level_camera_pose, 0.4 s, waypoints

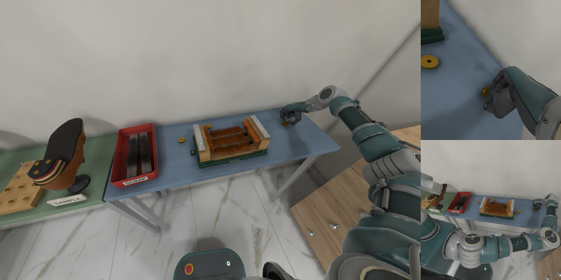R 390 481 551, 0 100 1, -51 0 86, 6, tips 17 31 106, 18 60 108, 6 43 74, -10 40 66, -21 39 60. Base. Camera 1299, 0 75 66, 100 0 0
R597620388500600501449500586006t500500500i500500500m500500500r500500500l500500500 B500500500

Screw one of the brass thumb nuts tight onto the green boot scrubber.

R594615385500600500449500586003t500503500i500500499m500500501r500501500
